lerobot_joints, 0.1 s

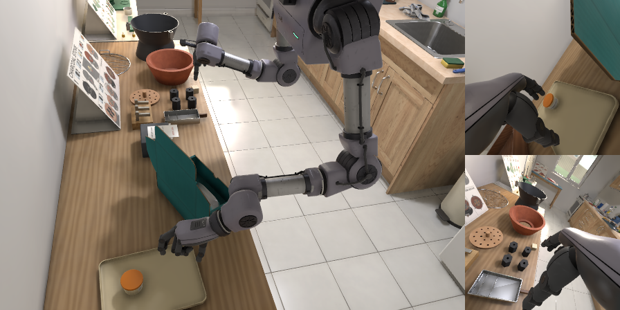R joints -16 -6 126 -45 -106 90, 274 -364 1039, 13 -3 -99, -23 -97 0, 96, tips 15 -12 123, 26 105 124, 5 106 125, -16 106 122, -40 102 103. L joints -17 22 104 21 -33 -18, 441 379 926, 31 16 -94, -91 33 -24, 79, tips 15 0 125, 25 -94 126, 5 -94 125, -11 -40 66, -27 -38 60. Torso joints 709. Base. Camera 503 900 1748, -23 -71 -67, -97 24 8
{"right_j1.pos": -16.0, "right_j2.pos": -5.6, "right_j3.pos": 126.4, "right_j4.pos": -45.1, "right_j5.pos": -105.6, "right_j6.pos": 89.6, "right_grip.pos": 100, "right_thumb_x.pos": 15.0, "right_thumb_y.pos": -12.1, "right_thumb_z.pos": 123.1, "right_index_x.pos": 25.9, "right_index_y.pos": 105.4, "right_index_z.pos": 124.4, "right_middle_x.pos": 5.0, "right_middle_y.pos": 106.3, "right_middle_z.pos": 125.3, "right_ring_x.pos": -16.1, "right_ring_y.pos": 106.2, "right_ring_z.pos": 121.7, "right_little_x.pos": -39.7, "right_little_y.pos": 102.0, "right_little_z.pos": 103.2, "left_j1.pos": -16.5, "left_j2.pos": 21.6, "left_j3.pos": 103.6, "left_j4.pos": 20.6, "left_j5.pos": -33.2, "left_j6.pos": -18.1, "left_grip.pos": 82, "left_thumb_x.pos": 15.2, "left_thumb_y.pos": -0.1, "left_thumb_z.pos": 124.8, "left_index_x.pos": 24.8, "left_index_y.pos": -94.1, "left_index_z.pos": 125.6, "left_middle_x.pos": 5.0, "left_middle_y.pos": -94.4, "left_middle_z.pos": 125.3, "left_ring_x.pos": -11.3, "left_ring_y.pos": -40.2, "left_ring_z.pos": 66.1, "left_little_x.pos": -27.0, "left_little_y.pos": -37.5, "left_little_z.pos": 59.9, "t1.pos": 709.0, "forward.pos": 0.0, "left.pos": 0.0, "turn_left.pos": 0.0}

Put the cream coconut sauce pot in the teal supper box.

{"right_j1.pos": -16.0, "right_j2.pos": -5.6, "right_j3.pos": 126.4, "right_j4.pos": -45.1, "right_j5.pos": -105.6, "right_j6.pos": 89.6, "right_grip.pos": 100, "right_thumb_x.pos": 15.0, "right_thumb_y.pos": -12.0, "right_thumb_z.pos": 123.1, "right_index_x.pos": 25.9, "right_index_y.pos": 105.4, "right_index_z.pos": 124.4, "right_middle_x.pos": 5.0, "right_middle_y.pos": 106.3, "right_middle_z.pos": 125.3, "right_ring_x.pos": -16.1, "right_ring_y.pos": 106.2, "right_ring_z.pos": 121.8, "right_little_x.pos": -39.7, "right_little_y.pos": 102.0, "right_little_z.pos": 103.2, "left_j1.pos": -11.1, "left_j2.pos": 22.7, "left_j3.pos": 99.1, "left_j4.pos": 33.6, "left_j5.pos": -33.1, "left_j6.pos": -36.9, "left_grip.pos": 83, "left_thumb_x.pos": 14.8, "left_thumb_y.pos": 0.5, "left_thumb_z.pos": 124.7, "left_index_x.pos": 24.8, "left_index_y.pos": -94.4, "left_index_z.pos": 125.1, "left_middle_x.pos": 5.0, "left_middle_y.pos": -94.2, "left_middle_z.pos": 125.3, "left_ring_x.pos": -11.3, "left_ring_y.pos": -40.2, "left_ring_z.pos": 66.4, "left_little_x.pos": -26.8, "left_little_y.pos": -37.8, "left_little_z.pos": 59.4, "t1.pos": 709.0, "forward.pos": 0.0, "left.pos": 0.0, "turn_left.pos": 0.0}
